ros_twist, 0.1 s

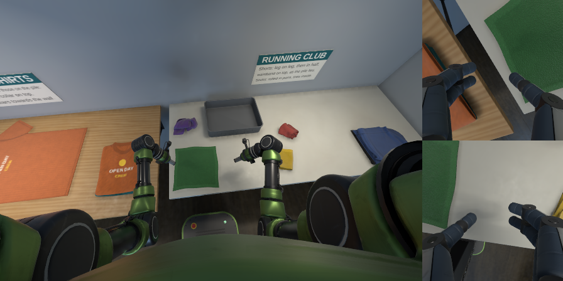R 436 -227 963, 26 4 -96, 26 -96 3, 49, tips 0 -33 145, 12 32 147, -12 32 147. L 487 205 942, 27 3 -96, -58 -79 -19, 50, tips 0 34 145, 12 -33 146, -12 -33 146. Base. Camera 98 -7 1815, 48 -5 -87, -11 -99 0

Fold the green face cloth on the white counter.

right_twist: {linear: {x: 0.024, y: 0.118, z: -0.072}, angular: {x: -0.33, y: -0.03, z: 0.47}}
right_gripper: {position: 0.052}
right_thumb: {thumb_x: 0.000, thumb_y: -0.017, thumb_z: 0.000}
right_index: {index_x: 0.000, index_y: 0.000, index_z: 0.000}
right_middle: {middle_x: 0.000, middle_y: 0.014, middle_z: 0.000}
left_twist: {linear: {x: -0.014, y: -0.033, z: -0.055}, angular: {x: 0.10, y: -0.02, z: -0.27}}
left_gripper: {position: 0.053}
left_thumb: {thumb_x: 0.000, thumb_y: 0.018, thumb_z: 0.000}
left_index: {index_x: 0.000, index_y: 0.000, index_z: 0.000}
left_middle: {middle_x: 0.000, middle_y: 0.000, middle_z: 0.000}
cmd_vel: {linear: {x: 0.000, y: 0.000}, angular: {z: 0.00}}
